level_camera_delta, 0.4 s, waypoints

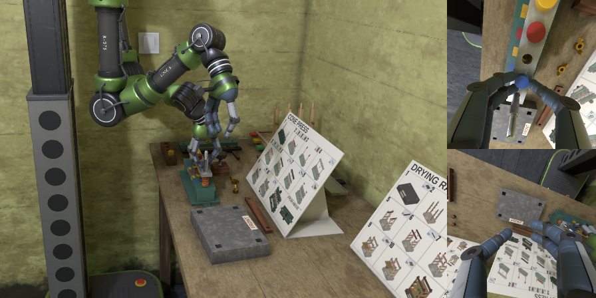R 11 367 1097, 0 100 0, -64 0 77, 29, tips 0 -24 146, 12 23 146, -12 23 146. L -39 567 1354, -2 100 0, 91 2 40, 16, tips 0 20 145, 12 -16 147, -12 -11 147. Base. Camera 700, 2 36 93, 100 -5 0

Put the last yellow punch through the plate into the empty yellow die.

R500500500500500500501t500501500i500499500m500499499 L475432552500500499529t500517501i500483500m500477500 B500500500
